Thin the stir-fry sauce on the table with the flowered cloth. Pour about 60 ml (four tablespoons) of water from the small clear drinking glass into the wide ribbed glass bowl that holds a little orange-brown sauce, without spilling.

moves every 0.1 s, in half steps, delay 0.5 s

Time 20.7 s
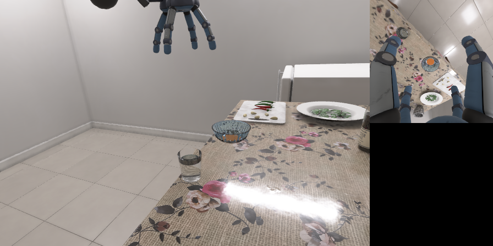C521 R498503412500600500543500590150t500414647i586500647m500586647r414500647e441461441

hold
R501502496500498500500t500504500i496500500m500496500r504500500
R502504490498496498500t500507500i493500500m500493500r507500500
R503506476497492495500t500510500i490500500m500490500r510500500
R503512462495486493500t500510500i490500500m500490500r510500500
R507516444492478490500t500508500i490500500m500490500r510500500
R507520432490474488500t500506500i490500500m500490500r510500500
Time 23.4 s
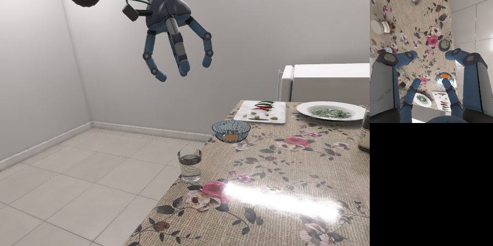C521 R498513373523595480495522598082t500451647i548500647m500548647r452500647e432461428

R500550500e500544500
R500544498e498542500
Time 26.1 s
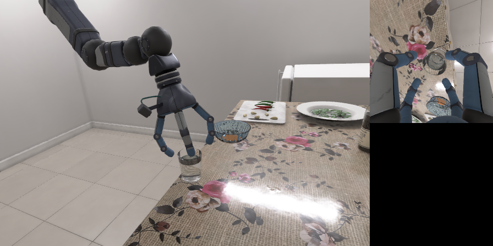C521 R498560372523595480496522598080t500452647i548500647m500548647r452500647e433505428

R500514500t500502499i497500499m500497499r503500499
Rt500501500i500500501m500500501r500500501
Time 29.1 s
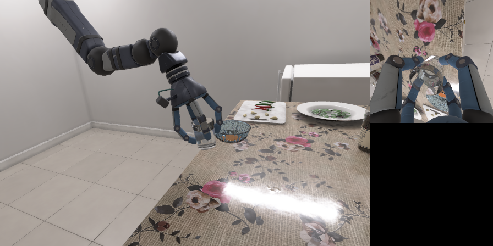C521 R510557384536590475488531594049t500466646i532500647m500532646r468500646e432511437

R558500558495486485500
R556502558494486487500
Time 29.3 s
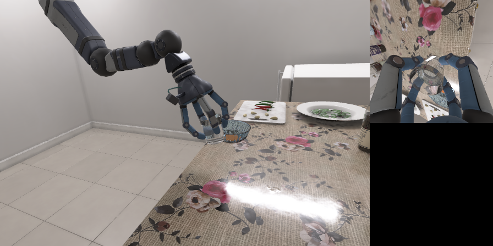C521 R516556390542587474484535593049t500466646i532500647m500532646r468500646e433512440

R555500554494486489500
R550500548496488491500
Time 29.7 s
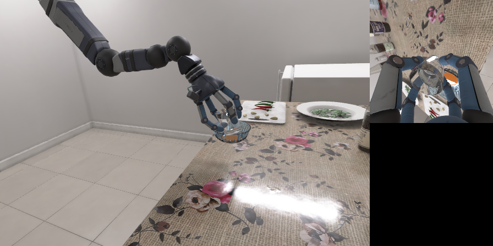C521 R529556403553581475478542588049t500466646i532500647m500532646r468500647e435513446

R529504530499494496500
R522502521500496498500
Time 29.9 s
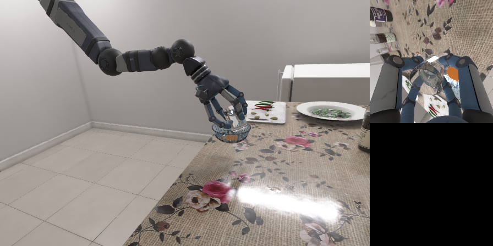C521 R535556409558578476476545586049t500466646i532500647m500532646r468500647e436513448

R514500513500496500500
R505500505500498500500
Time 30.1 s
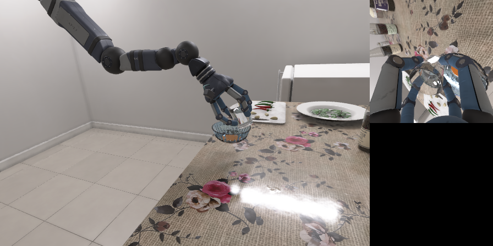C521 R540556414562576478474547584049t500466646i532500647m500532646r468500647e438512450

R502500502
hold
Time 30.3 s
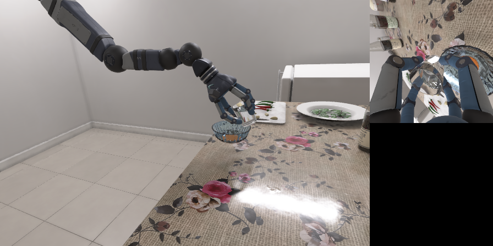C521 R544557418564574479472547584049t500466646i532500647m500532646r468500647e440511451

hold
hold
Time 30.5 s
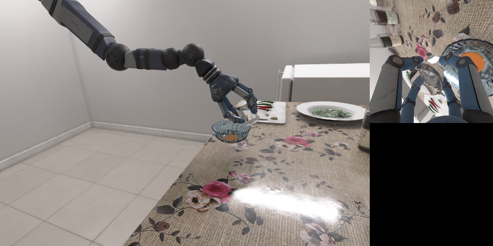C521 R546557420564574480471547583049t500466646i532500647m500532646r468500647e442509452

hold
hold
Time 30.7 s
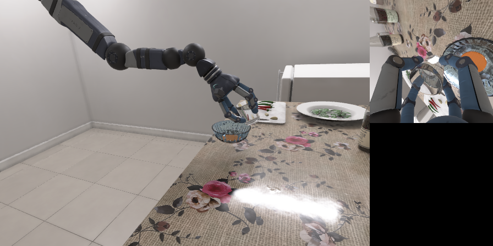C521 R547557420564574480471548583049t500466646i532500647m500532646r468500647e442509452

Rm501485495r516497494
hold
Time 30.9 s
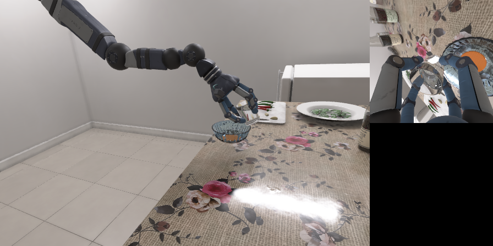C521 R547557420564574480471548583049t500466646i532500647m500532646r468500647e442509452

hold
hold
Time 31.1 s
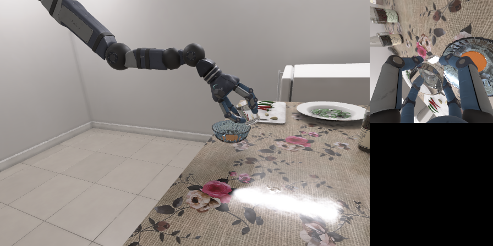C521 R547557420564574480471548583049t500466646i532500647m500532646r468500647e442509452

hold
R498500500498500491500
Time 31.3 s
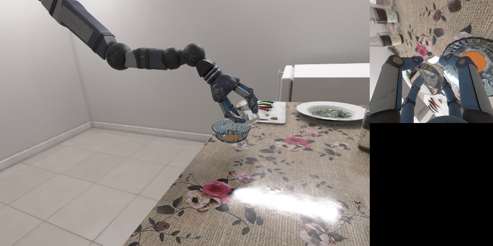C521 R547557420564574480471548583049t500466646i532500647m500532646r468500647e442509452

R494502501495500485500
R487506504494500478500
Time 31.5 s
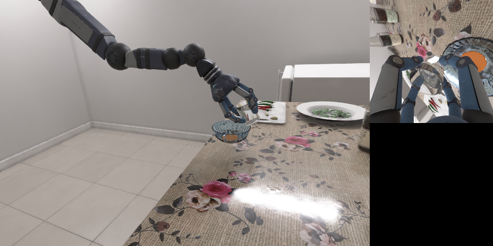C521 R547557420564574480471548583049t500466646i532500647m500532646r468500647e442509452

R489504504493500474500
R489504504492500476500
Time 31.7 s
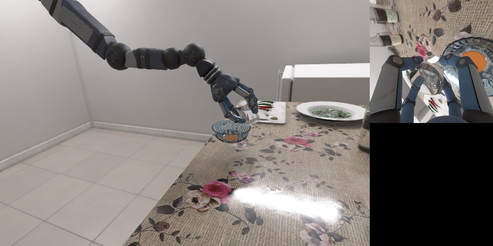C521 R547557420564574480471548583049t500466646i532500647m500532646r468500647e442509452

R489504502492500478500
R491504502494500478500
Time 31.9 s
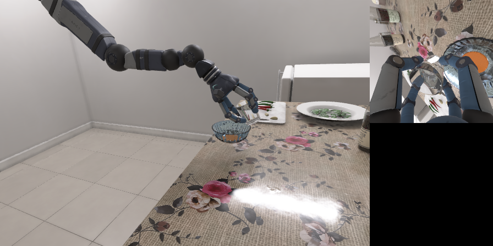C521 R547557420567571479473550582049t500466646i532500647m500532646r468500647e441510453

R491506502494500480500
R493504503494500480500
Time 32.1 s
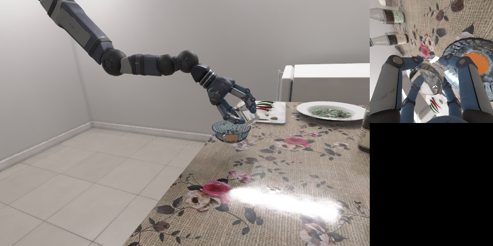C521 R545558421573565478477554581049t500466646i532500647m500532646r468500647e437514454

R495504503495500483500
R494504501495500485500
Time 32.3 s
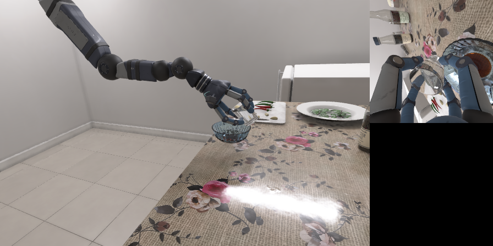C521 R544558421578558476481558580049t500466646i532500647m500532646r468500647e432517455

R496502501495500485500
R496502501495500485500
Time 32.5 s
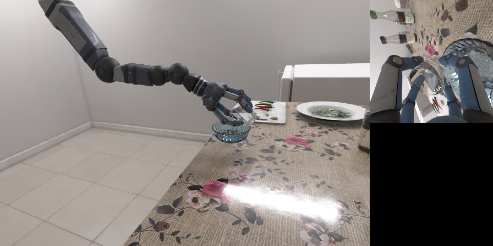C521 R543558421582551475486561578049t500466646i532500647m500532646r468500647e429520456

R498502502495500483500
R500500500495500483500
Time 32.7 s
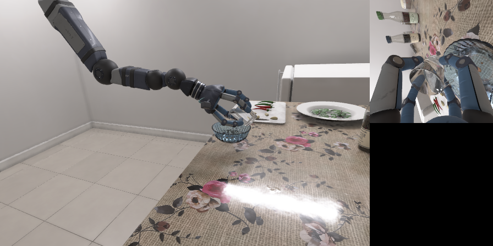C521 R543559421585545474490563577049t500466646i532500647m500532646r468500647e426522457

R500500500497500485500
R498498500497500485500i483499494r516498494
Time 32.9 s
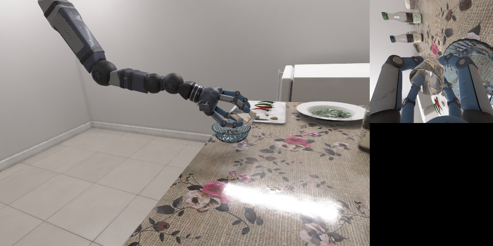C521 R542559421588540473494565576049t500466646i532500647m500532646r468500647e425523458

R498496500495500485500
R498496500494500487500
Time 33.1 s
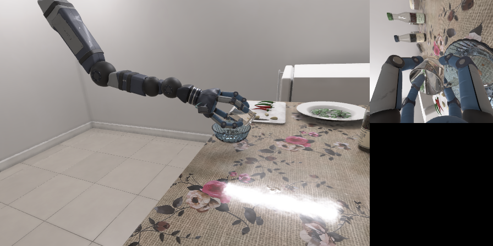C521 R542559422590534472498567574049t500466646i532500647m500532646r468500647e423523458

R500494500494500487500
R500492502497500485500
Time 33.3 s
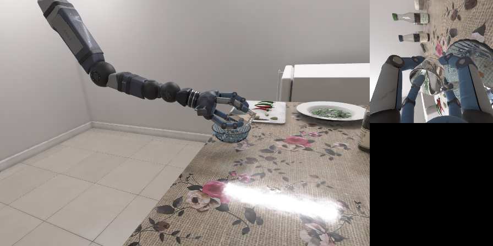C521 R542559422592528472502568573049t500466646i532500647m500532646r468500647e423524458

R498492502497500485500
R498490502495500485500
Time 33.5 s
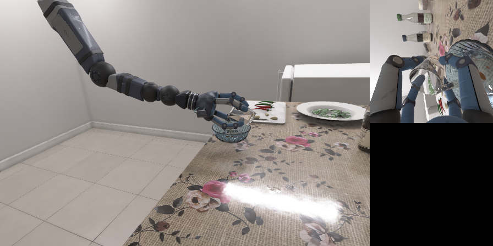C521 R542559422593522472506569573049t500466646i532500647m500532646r468500646e423524458

R498490500494500487500
R500490500496500489500
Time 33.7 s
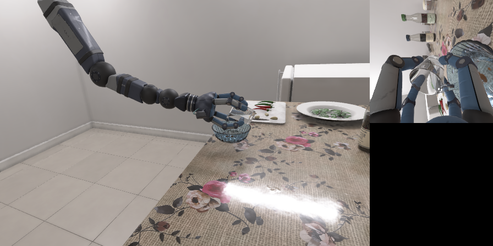C521 R542558422594517471509570571049t500466646i532499647m500532646r468500646e423524458

R500492500498500489500
R500492500498500491500
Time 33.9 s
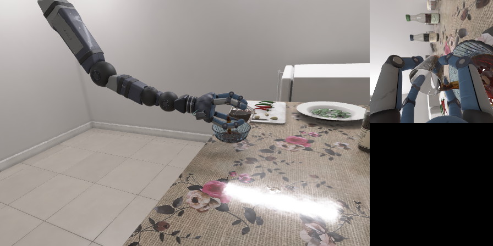C521 R542557422595512471513570570049t500466646i532499647m500532646r468500646e423523458

R498494500497500493500
R500502500502500502500
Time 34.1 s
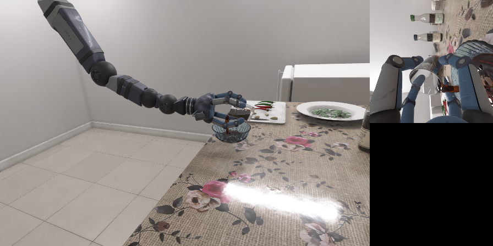C521 R541556422595506471517571569049t500466646i532499647m500532646r468500646e423523458

R502512498506500513500
R504516499508500524500
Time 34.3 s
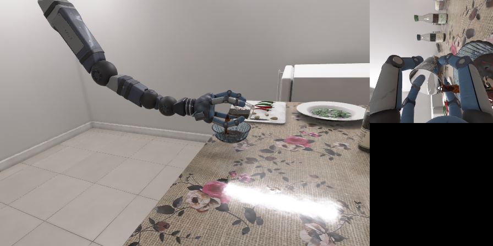C521 R541555422596502471519571568049t500466646i532499647m500532646r468500646e424523458

R504518499510500533500
R504514499511500537500t500511496i483501494r516497494
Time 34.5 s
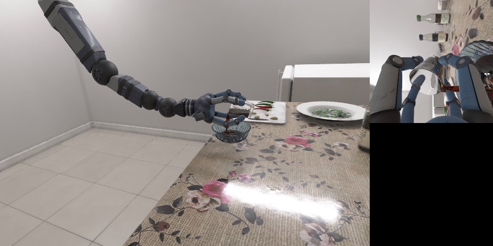C521 R541554422596499471522571567049t500466646i532499647m500532646r468500646e425522457

R504508499511500537500
R504500499509500536500
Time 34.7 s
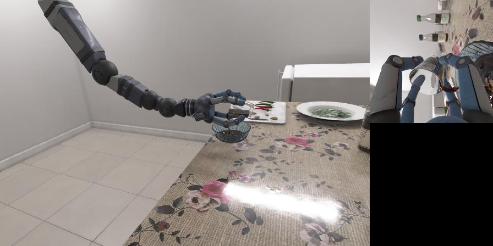C521 R541555422596501471520571568049t500466646i532499647m500532646r468500646e425522457

R507496497510500534500
R511492498510500533500
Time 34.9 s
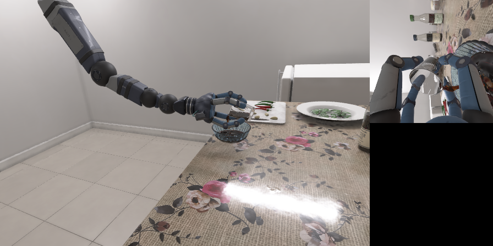C521 R542557422595511471513570570049t500466646i532499647m500532646r468500646e424523458

R511492496509500528500
R511494498508500522500
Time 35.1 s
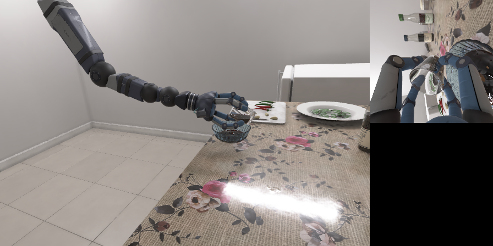C521 R542559422592525472504568573049t500466646i532500647m500532646r468500646e423524458

R507496497505500515500
R502498498502500509500
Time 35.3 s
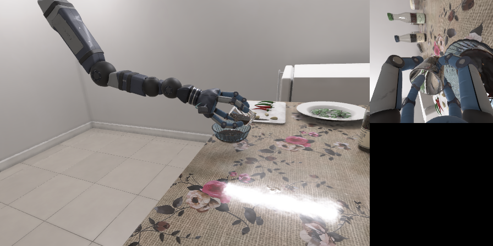C521 R542559421588538473495566575049t500466646i532500647m500532646r468500646e423523458

hold
hold
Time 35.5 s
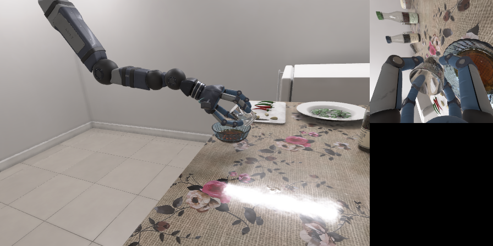C521 R543558421583549474488562578049t500466646i532500647m500532646r468500646e426522457

hold
hold
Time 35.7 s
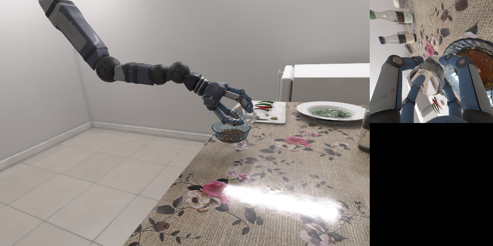C521 R544558421580555476483559579049t500466646i532500647m500532646r468500646e430519456

hold
hold
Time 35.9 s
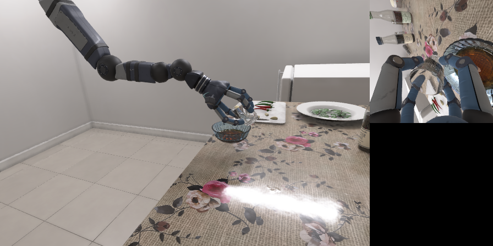C521 R544558421578558476482558580049t500466646i532500647m500532646r468500646e431518456

hold
R500496498502500502500
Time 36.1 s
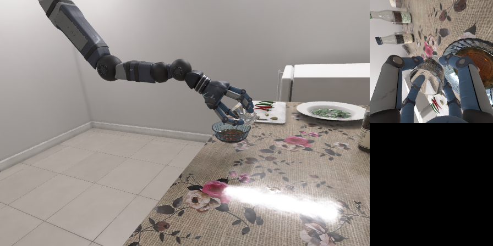C521 R544558421578558476482558580049t500466646i532500647m500532646r468500646e431518456

R497494495501500504500
R490488488503502507500
